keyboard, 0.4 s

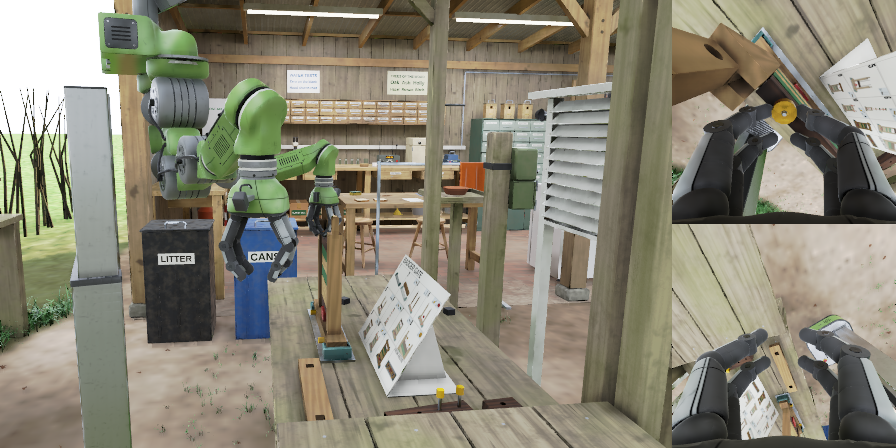R -120 227 837, 1 100 1, -99 1 16, 34, tips 19 -25 147, 18 25 147, -18 24 146, -18 -25 147. L -37 336 1718, 0 100 0, 82 0 -57, 23, tips 19 19 147, 18 -20 147, -18 -14 145, -18 16 146. Base. Camera 1364, 0 18 98, 100 -1 0

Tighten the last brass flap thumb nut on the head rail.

L> d7 s3 q25 z2 thumb 0 5 1 index 0 -6 1 middle 0 1 0
